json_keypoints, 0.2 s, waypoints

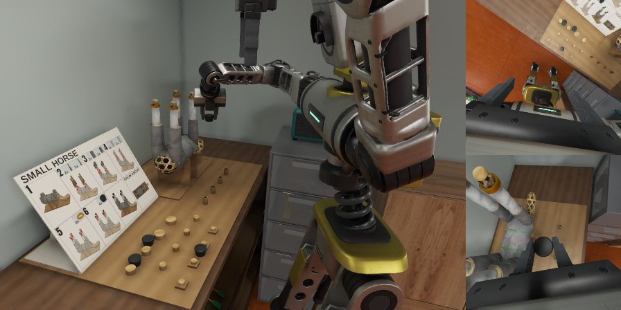R 354 -493 300, 3 -54 -84, -100 -5 0, 35. L 274 56 582, 0 0 -100, 0 -100 0, 110. Base. Camera 333 674 648, -6 -92 -40, -100 5 3
{"right": {"points": [351.1, -428.1, 400.7, 381.9, -491.3, 299.6, 326.9, -494.0, 299.6]}, "left": {"points": [273.8, 55.9, 701.8, 273.8, -9.2, 581.9, 273.8, 120.8, 581.8]}, "base": [0.0, 0.0, 0.000]}

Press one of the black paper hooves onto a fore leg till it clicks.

{"right": {"points": [374.2, -451.4, 441.8, 404.9, -514.7, 341.2, 352.7, -518.7, 341.3]}, "left": {"points": [273.8, 56.0, 701.9, 273.8, -9.2, 582.0, 273.8, 120.8, 581.8]}}
